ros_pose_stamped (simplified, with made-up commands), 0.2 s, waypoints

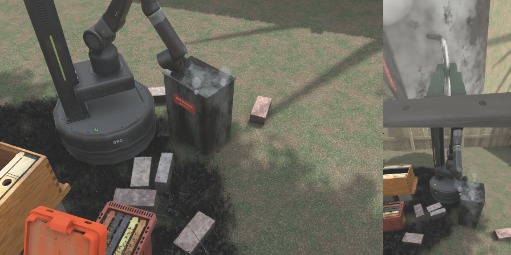R 436 -236 458, 62 25 -74, 69 27 67, 8. Camera -117 -1586 1471, 27 67 -69, 92 -40 -2
pose: {position: {x: 0.4364, y: -0.2357, z: 0.4576}, orientation: {x: 0.526, y: 0.772, z: 0.297, w: 0.199}}
gripper: {position: 0.0079}

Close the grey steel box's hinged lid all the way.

pose: {position: {x: 0.4354, y: -0.2360, z: 0.4569}, orientation: {x: 0.522, y: 0.772, z: 0.302, w: 0.198}}
gripper: {position: 0.0239}
